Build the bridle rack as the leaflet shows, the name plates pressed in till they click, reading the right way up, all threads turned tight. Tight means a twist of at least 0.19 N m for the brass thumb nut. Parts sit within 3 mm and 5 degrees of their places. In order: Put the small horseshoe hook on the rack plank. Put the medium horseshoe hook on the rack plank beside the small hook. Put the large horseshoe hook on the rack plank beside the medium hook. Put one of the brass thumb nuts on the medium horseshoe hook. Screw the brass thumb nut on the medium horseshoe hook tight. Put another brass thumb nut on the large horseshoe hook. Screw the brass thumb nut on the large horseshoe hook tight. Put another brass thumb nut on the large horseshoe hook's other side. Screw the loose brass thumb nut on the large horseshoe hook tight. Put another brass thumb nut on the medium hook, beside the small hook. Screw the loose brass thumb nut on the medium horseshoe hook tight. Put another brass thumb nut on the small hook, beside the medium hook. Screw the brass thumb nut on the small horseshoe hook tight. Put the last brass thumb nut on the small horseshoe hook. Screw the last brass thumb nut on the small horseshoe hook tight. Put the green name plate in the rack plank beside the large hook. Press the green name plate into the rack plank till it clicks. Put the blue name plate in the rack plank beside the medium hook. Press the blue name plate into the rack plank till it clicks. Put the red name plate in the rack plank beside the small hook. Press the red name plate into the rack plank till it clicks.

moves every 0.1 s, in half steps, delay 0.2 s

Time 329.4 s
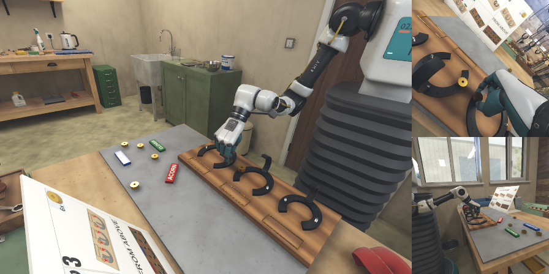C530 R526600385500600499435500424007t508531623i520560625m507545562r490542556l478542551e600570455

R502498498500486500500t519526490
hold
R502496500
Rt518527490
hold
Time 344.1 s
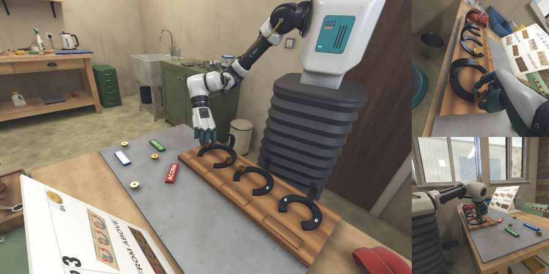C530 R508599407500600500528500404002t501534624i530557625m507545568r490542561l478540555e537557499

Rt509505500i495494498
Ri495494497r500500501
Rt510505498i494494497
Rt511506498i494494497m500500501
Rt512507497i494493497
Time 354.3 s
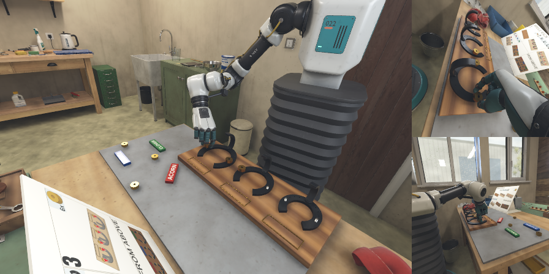C530 R508599407500600500528500404003t503533624i527557626m507545570r490542562l479540556e537557499

Rt512508497i494492496
Rt511510497i495491496
Ri497490497
Rt504500500i498501500
Rt502497500i499504500
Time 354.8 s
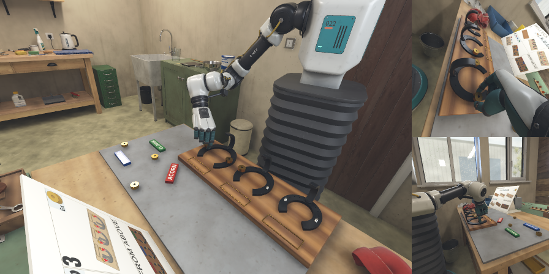C530 R508599407500600500528500404010t513528624i517562626m507545570r490542562l479540556e537557499

Rt501496500
Rt496497500i504503500
Rt489501500i510499500
Rt485505500i514495500
Rt486508499i512493499
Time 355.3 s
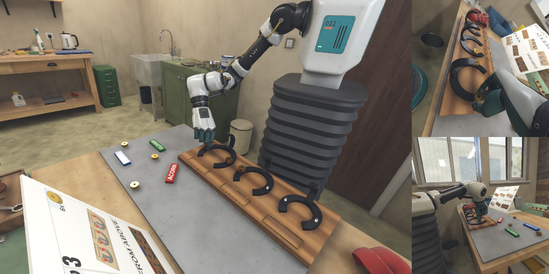C530 R508599407500600500528500404016t516525625i516566626m507545570r490542562l479540556e537557499

Rt494508499i505492499
Rt502509499i498491498
Rt508510499i494490498
Rt510507500
Rt509506500i495493498
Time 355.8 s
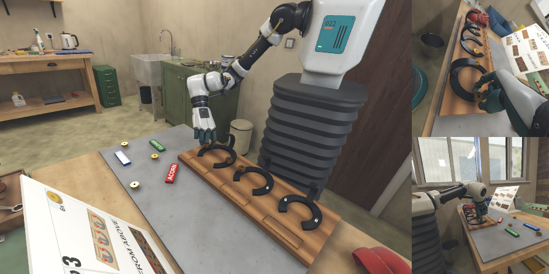C530 R508599407500600500528500404003t500533624i530557625m507545570r490542562l479540556e537557499

Rt509506499
Rt510506498i495494497
Rt511506498i494494497
Rt512506498i493494497
Rt511508498i493492497
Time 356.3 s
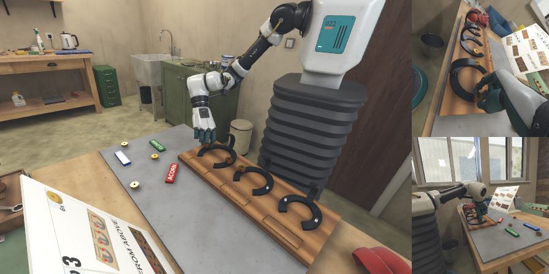C530 R508599407500600500528500404004t504533624i527558626m507545570r490542562l479540556e537557499

Rt511509498i494491497
Rt510510497
Rt505500500i497500500
Rt503498499i499503499
Rt501496500i499504500
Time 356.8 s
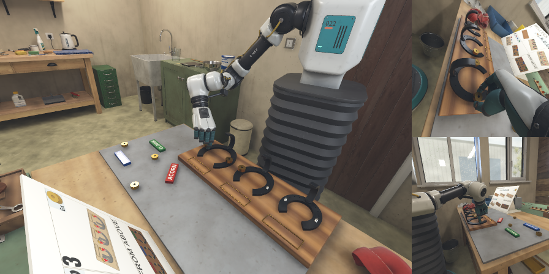C530 R508599407500600500528500404011t513528625i516562626m507545570r490542562l479540556e537557499

Rt498497500i502503500
Rt492499500i508501500
Rt486504500i513497500
Rt486507500i514493500
Rt491508500i508492500
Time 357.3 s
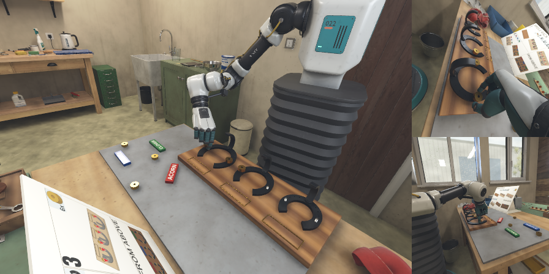C530 R507599407500600500528500404016t513524624i518566626m507545570r490542562l479540556e537557499

Rt500509500i501491499
Rt506510499i495490498
Rt508510499i493490497
Rt509506499i495493497
Ri495493497
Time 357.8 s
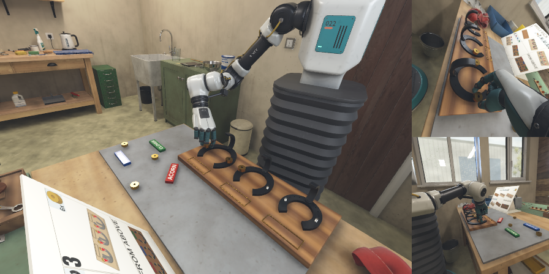C530 R508599407500600500528500404002t501533625i530557626m507545570r490542562l479540556e537557499

Rt510506499i495494497
Rt510506498i494494497
Rt511506498i493493497
Rt512507498i494493497
Rt511508498i494492497
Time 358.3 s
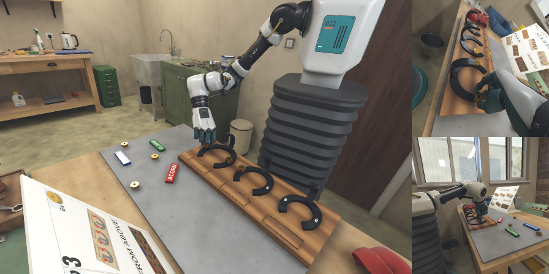C530 R508599407500600500528500404005t505532624i525559626m507545570r490542562l479540556e538557499

Rt510510497
Rt508511497i497490497
Rt504499499i498501499
Rt502496499i498504499
Ri500504500
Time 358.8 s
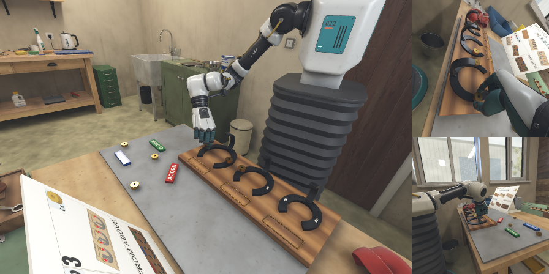C530 R507599407500600500528500404010t514528625i516562626m507545570r490542562l479540556e537557499

R502498498t495498500i505502500
Rt488502500i511499500
Rt484506500i514494500
Rt488508500i511493500
Rt496509500i504492499
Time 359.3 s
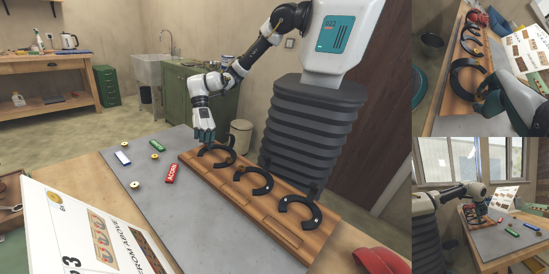C530 R508599407500600500528500404015t511525624i520565625m507545570r490542562l479540556e538557498

Rt504510500i497491499
Rt508510499i494490497
Rt509506500
Rt509506499i495493497
Rt510506499
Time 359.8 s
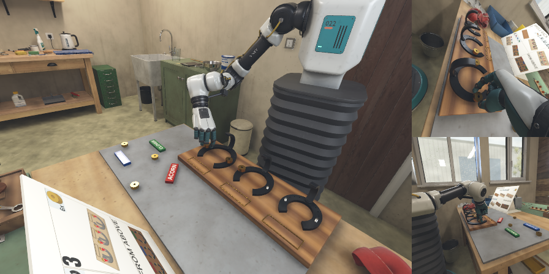C530 R508599407500600500528500404001t502534624i529556625m507545570r490542562l479540556e538557498

Rt510506498i494494497
Rt511506498i493494497
Rt512507498i493493497
Rt512508498i494492497
Rt511510497i495491497
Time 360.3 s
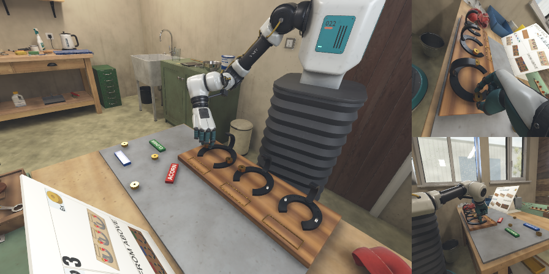C530 R508599407500600500528500404007t506530624i523560626m507545570r490542562l479540556e538557498

Rt509511497
Rt505500500i498501500
Rt503498500i499503500
Rt501496500i499504500
Rt497497499i502503499
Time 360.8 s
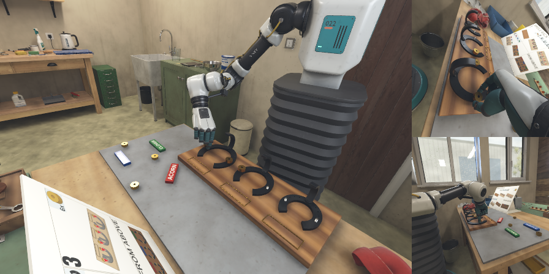C530 R507599407500600500528500404012t516527625i515563626m507545570r490542562l479540556e538557498

Rt491500500i509501500
Rt486505500i514496500
Rt486508500i514493500
Rt492508499i507492499
Rt501509499i499491498
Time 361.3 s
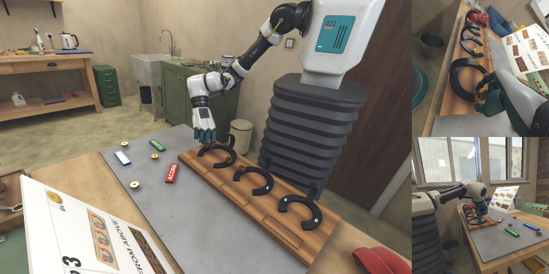C530 R508599407500600500528500404013t505527625i527564626m507545570r490542562l479540556e538557498

Rt507510499i494490498
Rt508510499i494490498
Rt509506500i495493498
Ri495494497
Rt510506499i494494497
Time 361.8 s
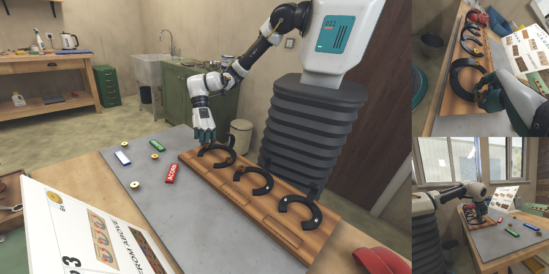C530 R508599407500600500528500404002t502534624i529556625m507545570r490542562l479540556e538557498

Rt511506498i494494497
Rt512506498i494494497
Rt512507498i494493497
Rt511509497i494492497
Rt510510497
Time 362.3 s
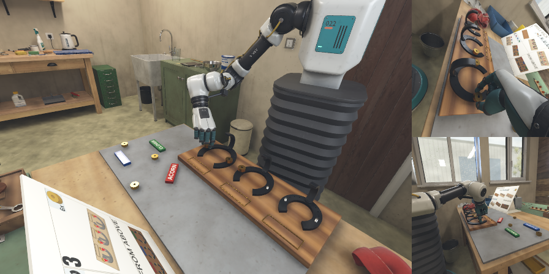C530 R508599407500600500528500404008t508530624i522560626m507545570r490542562l479540556e538557498

Rt508511497
Rt503499500i498502500
Rt502496500i499505500
R502498500t500496500i501504500
Rt494498500i506502500
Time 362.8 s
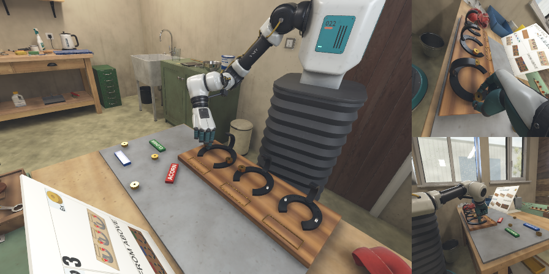C530 R507599407500600500528500404012t516527625i515563626m507545570r490542562l479540556e538557498

Rt487503500i512498500
Rt485507500i514494500
Rt490509499i510492499
Rt498509499i502491499
Rt505510499i496490498
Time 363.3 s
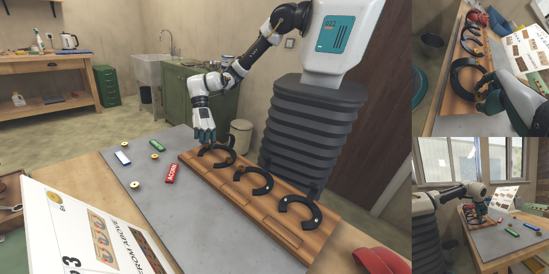C530 R508599407500600500528500404012t504527625i527564626m507545570r490542562l479540556e538557499

Rt508510499i494490497
Rt508506500i494492498
Rt509506500i495493498
Rt509505499i494493497
Rt510506499i494494497
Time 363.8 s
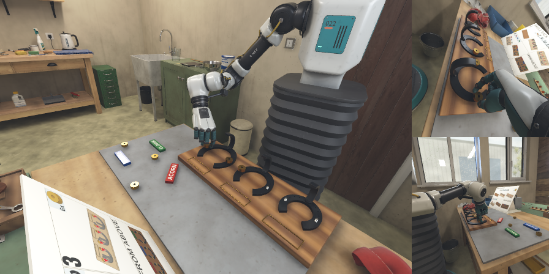C530 R508599407500600500528500404002t503534624i529557625m507545570r490542562l479540556e538557499

Rt511506498i493494497
Rt512507498i494493497
Rt512508497i494492496
Rt511509497i495491497
hold
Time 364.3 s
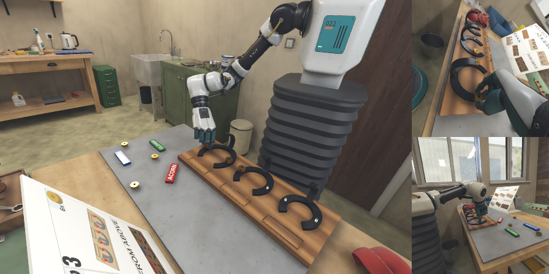C530 R508599407500600500528500404008t509530625i521561626m507545570r490542562l479540556e537557499

Rt504499500i498500500
Rt502496500i499503500
R502498498t500496500i499504500
Rt496497499i504502499
Rt489501500i510499500
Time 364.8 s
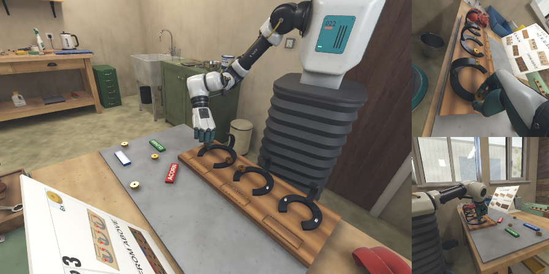C530 R507599407500600500528500404012t516527624i515564626m507545570r490542562l479540556e537557499

Rt485505500i514495500
Rt486508500i512493500
Rt494508500i505492499
Rt503510499i498491498
Rt508510499i494490497
